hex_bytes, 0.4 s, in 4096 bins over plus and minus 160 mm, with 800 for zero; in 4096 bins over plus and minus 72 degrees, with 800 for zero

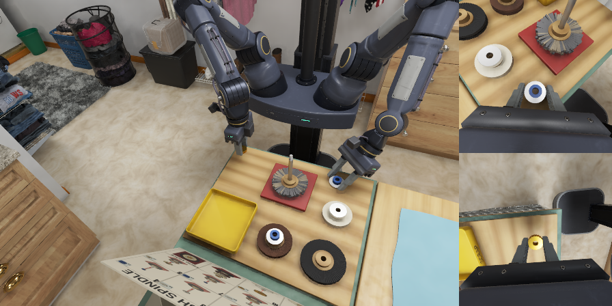R -43 683 642, 0 100 0, 44 0 90, 29. L 242 723 512, -54 82 -18, -32 0 95, 45. Base. Camera 752, -9 74 67, 99 12 0

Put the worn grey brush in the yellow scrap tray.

800800800800800800FDD8158017E38008008006A3800800800
